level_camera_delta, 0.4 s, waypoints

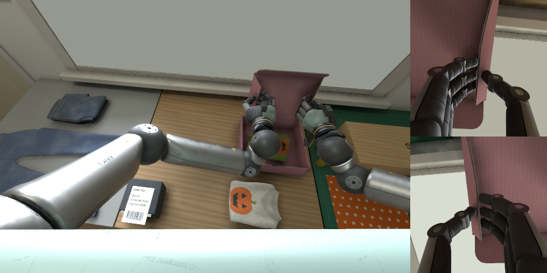R 369 489 452, 14 26 96, -99 0 14, 3, tips 0 -13 144, 23 9 146, 0 8 145, -23 6 145. L 187 492 474, 11 27 96, -99 1 11, 4, tips 0 13 145, 23 -10 146, 0 -8 145, -23 -7 145. Base. Head 0 57. Camera 702, 0 84 54, 100 0 0

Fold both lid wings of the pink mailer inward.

R507500495500495500507t500496499i500504500m500505500r500506500 L491499496500504500507t500503499i500497500m500495500r500494500 B500500500
